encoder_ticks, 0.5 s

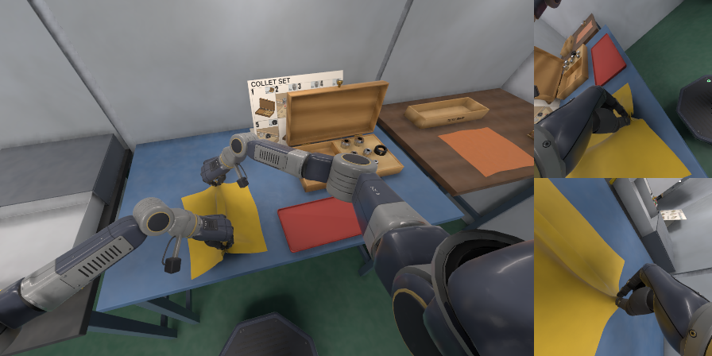R joints 9 68 -83 49 94 -47 -68, 614 49 49, 30 0 -95, -2 100 0, 0, tips 15 39 125, 17 52 126, 6 45 63, -10 43 56, -22 41 51. L joints 51 58 -100 105 78 -59 -38, 369 50 51, 0 0 -100, -3 100 0, 0, tips 15 -44 125, 17 -57 126, 6 -45 63, -10 -41 57, -22 -42 51. Torso joints 647. Base. Head -14 50. Camera 111 -18 644, 62 -15 -77, -24 -97 0
2149,2824,1105,2606,3119,1509,1269,0,15,39,125,17,52,126,6,45,63,-10,43,56,-22,41,51,2633,2710,907,3241,2939,1382,1614,0,15,-44,125,17,-57,126,6,-45,63,-10,-41,57,-22,-42,51,647,0,0,2048,1891,2614

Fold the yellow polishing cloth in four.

2107,2940,1112,2635,3140,1447,1382,0,16,54,120,20,36,120,6,45,63,-10,43,56,-21,42,52,2688,2819,1036,3326,3080,1266,1632,0,19,-74,111,22,-29,111,6,-45,63,-10,-43,56,-21,-42,51,646,0,0,2048,1892,2614
